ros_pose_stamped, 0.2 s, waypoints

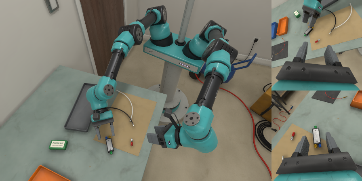R 931 42 55, 53 63 -57, 76 -65 0, 52. L 845 237 139, 18 -82 -55, -91 7 -41, 52. Camera 1128 330 773, -53 -34 -78, -55 83 0
right_pose: {position: {x: 0.9307, y: 0.0418, z: 0.0549}, orientation: {x: -0.803, y: -0.373, z: -0.422, w: 0.194}}
right_gripper: {position: 0.0518}
left_pose: {position: {x: 0.8445, y: 0.2370, z: 0.1394}, orientation: {x: 0.525, y: -0.705, z: 0.435, w: 0.195}}
left_gripper: {position: 0.0524}

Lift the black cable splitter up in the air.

right_pose: {position: {x: 0.9307, y: 0.0419, z: 0.0519}, orientation: {x: -0.803, y: -0.372, z: -0.422, w: 0.195}}
left_pose: {position: {x: 0.8460, y: 0.2365, z: 0.1388}, orientation: {x: 0.520, y: -0.710, z: 0.434, w: 0.192}}
